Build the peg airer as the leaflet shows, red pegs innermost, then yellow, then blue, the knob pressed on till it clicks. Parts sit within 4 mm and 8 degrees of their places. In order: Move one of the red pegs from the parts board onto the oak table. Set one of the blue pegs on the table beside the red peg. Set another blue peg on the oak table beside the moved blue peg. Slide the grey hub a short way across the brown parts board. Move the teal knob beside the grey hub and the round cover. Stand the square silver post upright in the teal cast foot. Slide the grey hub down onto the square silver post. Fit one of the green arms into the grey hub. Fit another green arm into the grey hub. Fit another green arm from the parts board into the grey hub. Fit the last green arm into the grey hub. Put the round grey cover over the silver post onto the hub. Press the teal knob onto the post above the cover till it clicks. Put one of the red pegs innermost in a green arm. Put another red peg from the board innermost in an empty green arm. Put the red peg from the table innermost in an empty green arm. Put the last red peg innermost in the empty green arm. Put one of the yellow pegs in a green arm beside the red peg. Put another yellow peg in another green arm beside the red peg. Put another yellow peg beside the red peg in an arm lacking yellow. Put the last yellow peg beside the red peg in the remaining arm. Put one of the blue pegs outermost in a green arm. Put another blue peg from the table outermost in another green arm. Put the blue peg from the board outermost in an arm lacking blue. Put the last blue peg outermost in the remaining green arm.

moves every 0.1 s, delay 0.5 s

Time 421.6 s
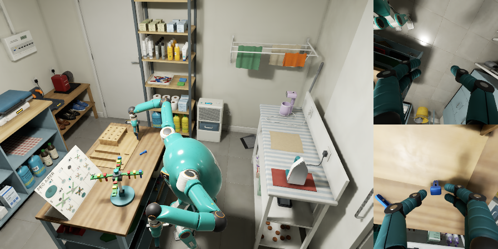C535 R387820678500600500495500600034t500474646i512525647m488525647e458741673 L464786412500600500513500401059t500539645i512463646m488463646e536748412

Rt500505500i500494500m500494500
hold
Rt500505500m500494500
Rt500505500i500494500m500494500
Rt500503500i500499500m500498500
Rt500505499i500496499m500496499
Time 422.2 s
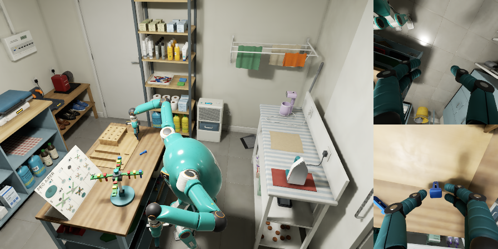C535 R387822678499600500495499600034t500474646i512525647m488525647e458741672 L464786412500600500513500401059t500539645i512463646m488463646e536748412

Rt500509496i500493497m500493497
Rt500512495i500490496m500490496
R499488500i500491497
R499467500t500512496i500490497m500490497
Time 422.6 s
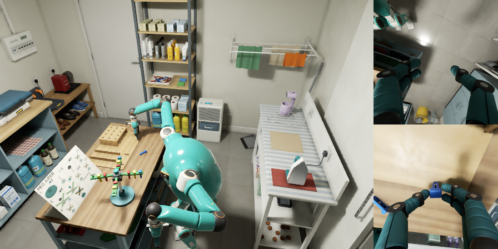C535 R387822678499600500495499600022t500480646i512518647m488518647e458741672 L464786412500600500513500401059t500539645i512463646m488463646e536748412

R498455493e509500501
R496455482e504501501
R493464470
R491477459
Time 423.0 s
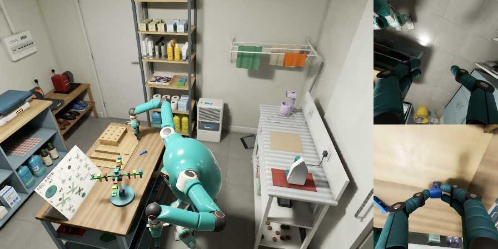C535 R387821678500600500495500600019t500481645i512517646m488517646e458741672 L464786412500600500513500401059t500539645i512463646m488463646e536748412

R489485451500499499500
R488487449
R488488450
R489488450500499499500
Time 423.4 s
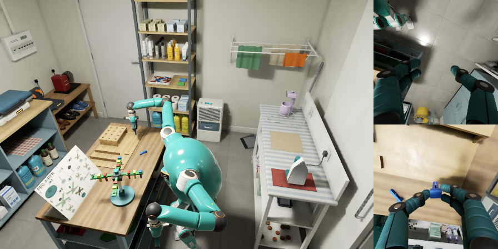C535 R385803673499600501495499600018t500481645i512517646m488517647e461740673 L464786412500600500513500401059t500539645i512463646m488463646e536748412

R489487451
R489487450
R489487450499499500500
R489487450
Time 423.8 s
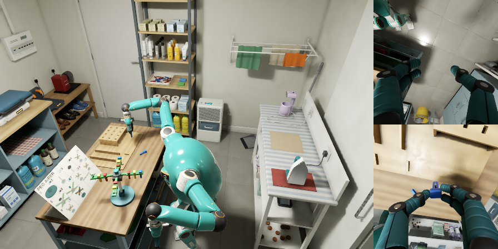C535 R381796653500600501494499600018t500481645i512517646m488517647e454739672 L464786412500600500513500401059t500539645i512463646m488463646e536748412

R488487450
R488488450500499499500
R489488449e463496474
R489487449
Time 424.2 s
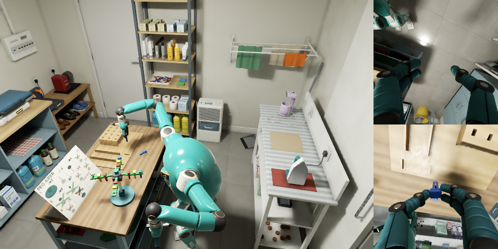C535 R376791631500600501493499600018t500481645i512517646m488517647e442739668 L464786412500600500513500401059t500539645i512463646m488463646e536748412

R489486451500499500500
R489488450
R488487450
R488487450499499500500
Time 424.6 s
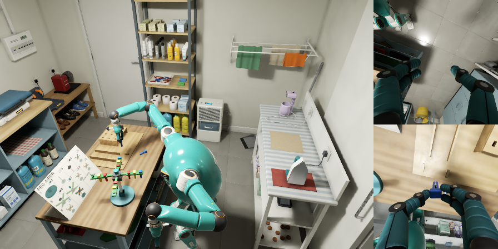C535 R371785610501600501492499600018t500481645i512517646m488517647e426740661 L464786413500600500513500401059t500539645i512463646m488463646e536748412

R489487450e476492459
R489488451500499500500e479490456
R489487450
R489487450500499500500
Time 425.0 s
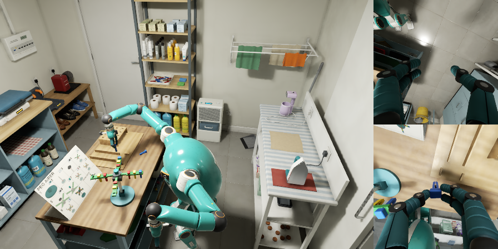C535 R366780588502600501491499600018t500481645i512517646m488517647e411738647 L464786413500600500513500401059t500539645i512463646m488463646e536748412

R489487450
R489488450
R489487450500499500500
R489487451
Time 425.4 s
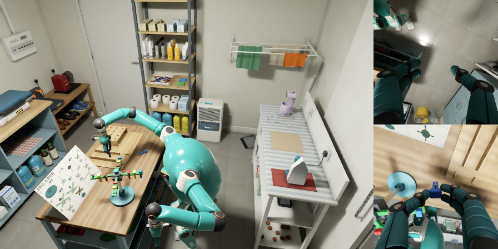C535 R360774567502600501489500599018t500481645i512517646m488517647e399735630 L464786413500600500513500401059t500539645i512463646m488463646e536749412

R489488452
R490489456499499501500
R491491460
R492501465
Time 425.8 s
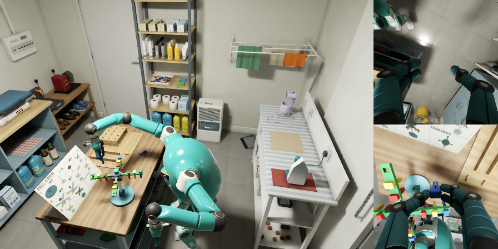C535 R355768545503600501489500599018t500481645i512517646m488517647e393732607 L464786413500600500513500401059t500539645i512463646m488463646e536749412

R493509471
R495509484
R498503494
hold
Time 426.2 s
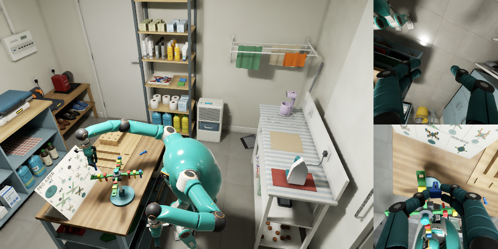C535 R351763525504600500487500599018t500481645i512517646m488517647e394730582 L464786412500600500513500401059t500539645i512463646m488463646e536749412

hold
hold
hold
hold
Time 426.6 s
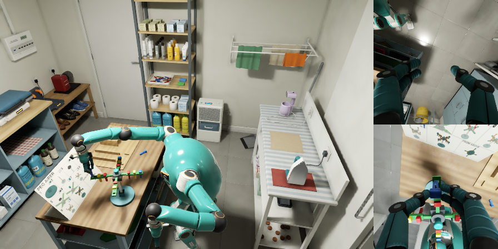C535 R348766515503600500487500599018t500481645i512517646m488517647e399732562 L464787412500600500513500401059t500539645i512463646m488463646e536749412

hold
R500501502501499499500
R500502503501498499500
R500504502
R499505501
R500506500
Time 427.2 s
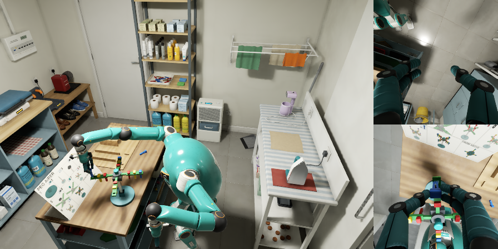C535 R348766516503600500487500599018t500481645i512517646m488517647e400732562 L464786412500600500513500401059t500539645i512463646m488463646e536749412

R500506500
R500504500
R500502500
hold
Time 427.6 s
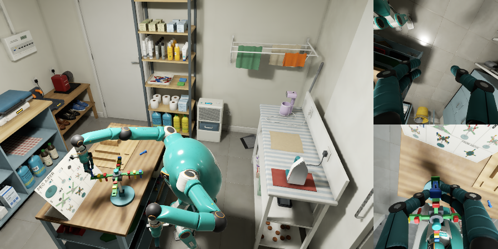C535 R348767516504600501485499599018t500481645i512517646m488517647e399733562 L464786412500600500513500401059t500539645i512463646m488463646e536749412

R500501500
hold
R500500500
hold
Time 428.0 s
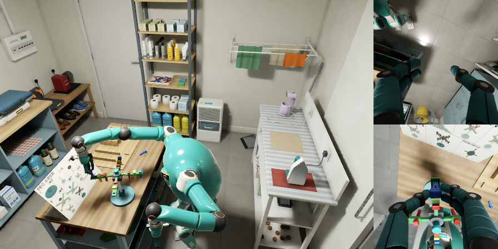C535 R348769516504600501485499599018t500481645i512517646m488517647e398734564 L464786412500600500513500401059t500539645i512463646m488463646e536749412

hold
R501506500
R501513500
R500517501
R500516501
R501515500
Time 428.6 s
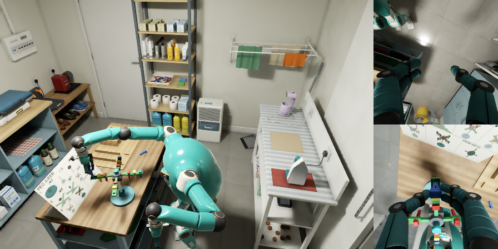C535 R348769516504600501485500599018t500481645i512517646m488517647e398734565 L464786412500600500513500401059t500539645i512463646m488463646e536749412

R501514500
R501512500
R500508500
R500504500
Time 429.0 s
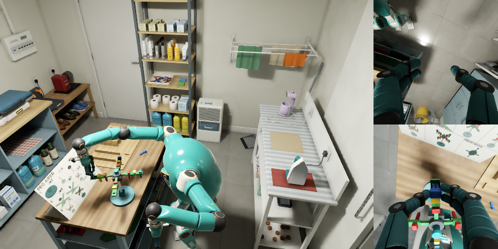C535 R348774516504600501485499599018t500481645i512517646m488517647e396736568 L464786413500600500513500401059t500539645i512463646m488463646e536749412

hold
hold
R500500500
hold
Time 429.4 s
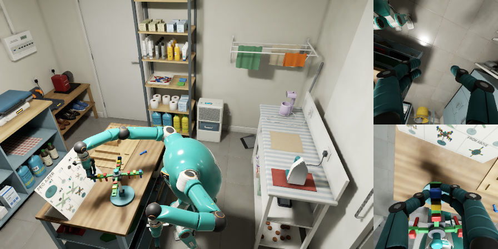C535 R349780516504600501485499599018t500481645i512517646m488517647e393739571 L464786412500600500513500401059t500539645i512463646m488463646e536749412

hold
Rt500506498i500496499m500495498
Rt500499500i500499500m500499500
Rt500498500i500501500m500502500
Rt500497500i500503500m500503500
Rt500497500i500504500m500504500
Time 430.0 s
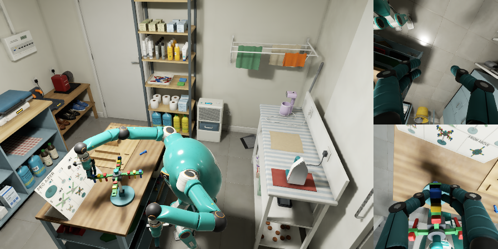C535 R349781516504600501485500599019t500481645i512517646m488517647e393739572 L464786412500600500513500401059t500539645i512463646m488463646e536749412

Rt500495500i500507500m500506500
Rt500496500
hold
hold
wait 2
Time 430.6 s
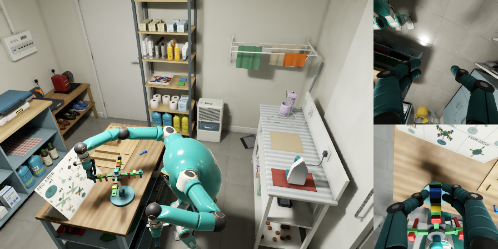C535 R349781516504600501485500599026t500477645i512520647m488520647e393739572 L464786412500600500513500401059t500539645i512463646m488463646e536749412

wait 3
R500493500
R500482500
R500480500
R500489500
hold
